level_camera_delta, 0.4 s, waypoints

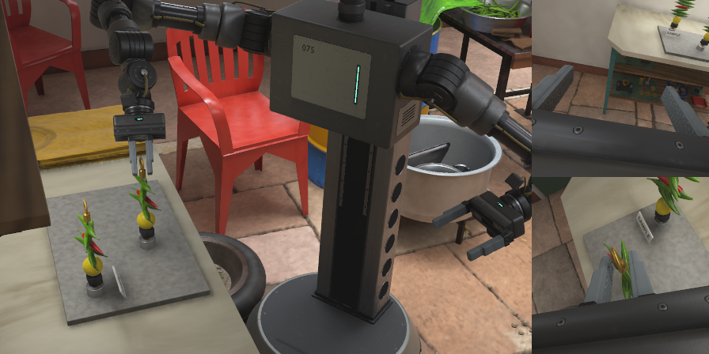R -251 823 1391, 11 69 -71, -99 0 -15, 21. L 389 844 1186, -89 30 -35, -36 5 93, 110. Camera 1040, 1 52 86, 100 -2 0

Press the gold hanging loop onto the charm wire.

R498497506500498500507 L501500500500500500500
